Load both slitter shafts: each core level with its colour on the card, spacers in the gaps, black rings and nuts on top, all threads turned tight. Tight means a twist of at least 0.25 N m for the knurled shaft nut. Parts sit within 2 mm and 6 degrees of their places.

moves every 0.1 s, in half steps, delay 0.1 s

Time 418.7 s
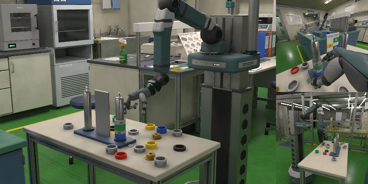C512 R501616652495575434401490496044t516506625i515587626m506543573e541495698

R496538376530464506500t499500500
R463540377529472500500
R441542387526480497500
R426540405522488496500
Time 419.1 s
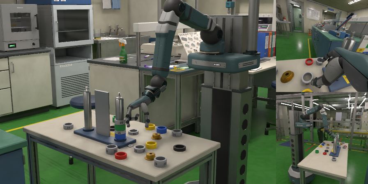C512 R497624630506586449404491475044t515506625i515587626m506544574e543504690

R423534419517494493500
R436524443513498493500
R454516464507498496500
R472508483
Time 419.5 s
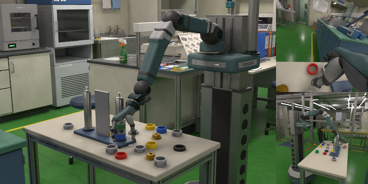C512 R483632615512591461405499469044t515506625i515587626m506544574e541518687

R487504494500502500500
R494500499
R498500500500500500500
hold
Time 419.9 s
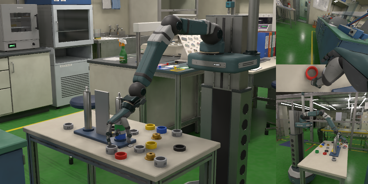C512 R481632613513591461405500469044t515506625i515587626m506544574e540519687

hold
R502524491t500504500i500496500
R504548481500498500500
R506554476500496500500i500496500
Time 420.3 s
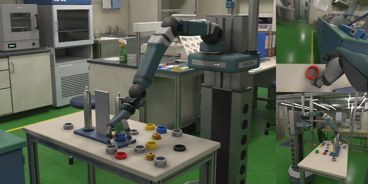C512 R481638611513591462405500468040t515509625i515584626m506544574e541525686

R506544480t500503500i500496500
R504526489t500503500i500496500
R501512496t500503500i500496500
Rt500503500i500495500
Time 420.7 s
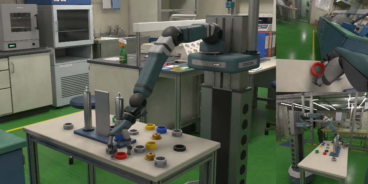C512 R482644608514591462406500467035t515512625i515580626m506544574e541532685

Rt500503500i500495500
R502500500t500504500i500494500
Rt500504500i500494500
R500500500t500502499i500497499
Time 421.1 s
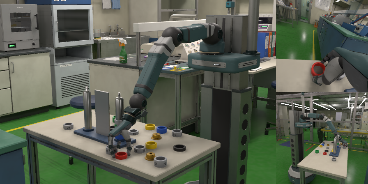C512 R482644608514591462406500467031t515514625i515575626m506544574e541533685

R500498500t501507499i501493498m500500498
R500488500t501510499i501491498m500500497
R500474500m500500497
R500452508t501511499i501491499m500500497
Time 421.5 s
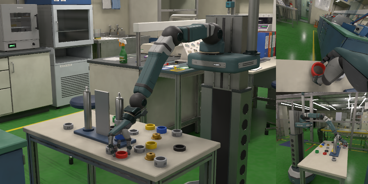C512 R482642608514591461406500467029t515515624i515574625m507544571e541530685

R498432521502500500500i501490499m500500497
R496408533504500501500m500500497
R498394543504502501500
R498390549504504499500m500500497
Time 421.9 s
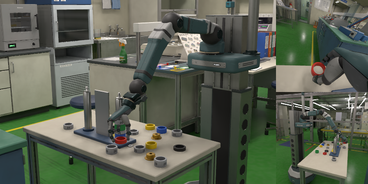C512 R482623615512592463405500468029t515515624i515574625m507544568e542510689

R498390551504504499500
R496390554504504499500
R497390556504504499500m500500497
R498392560504506499500
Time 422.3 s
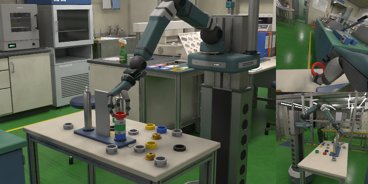C512 R481600626511593464404500471029t515515624i515574625m507544565e546488698

R496398564502508500500
R494420575500512498500t500510499m500501499
R494446581498514498500
R494478573496514499500
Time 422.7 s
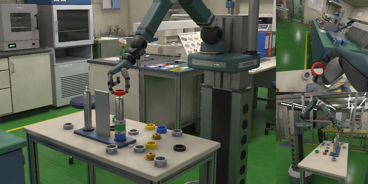C512 R480582642508592463402500479030t515515624i515574625m507545563e552473710

R495500558496514499500
R496506533
R497504515498504500500
hold
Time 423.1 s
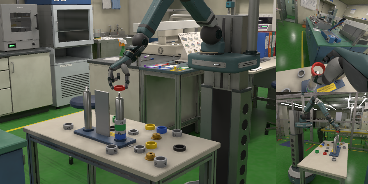C512 R480582650506591460401500486030t515515624i515574625m507545563e552471714

hold
hold
R498516500
R498532500
R498544500
